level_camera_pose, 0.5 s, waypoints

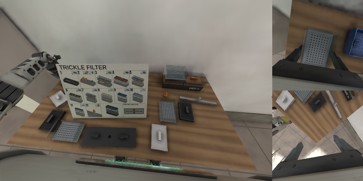R 408 230 109, 0 100 0, 58 0 81, 103. L -485 474 479, 3 97 25, 99 0 -10, 89. Base. Head 5 52. Camera 513, 0 79 62, 100 0 0
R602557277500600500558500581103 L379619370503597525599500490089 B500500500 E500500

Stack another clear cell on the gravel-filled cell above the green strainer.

L381599367503597525600500490079 E499500
